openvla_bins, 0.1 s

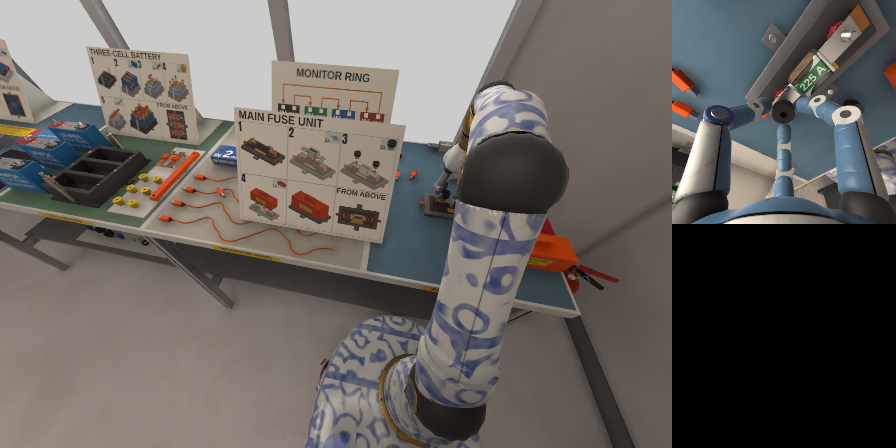R 320 -94 668, 0 62 79, -5 79 -62, 32, tips 0 -24 146, 21 12 146, -21 12 146. Base. Camera 541, 0 -61 -79

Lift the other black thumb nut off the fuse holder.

128 128 128 128 144 146 58 128 128 128 128 128 128 128 128 128 128 128 128
